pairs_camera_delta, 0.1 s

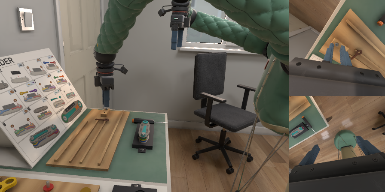R 139 -217 893, -4 95 32, 34 -29 89, 110. L -162 28 877, -4 95 32, 34 31 -89, 20. Base. Camera 1190, 4 -95 -32

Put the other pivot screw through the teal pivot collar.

R: position x=+0 y=+0 z=+0 rotation rx=+0.1 ry=+0.0 rz=+0.0 | L: position x=+0 y=+2 z=+0 rotation rx=+0.9 ry=-15.7 rz=-5.2 | base forward=+0 left=+0 turn_left=+0.0
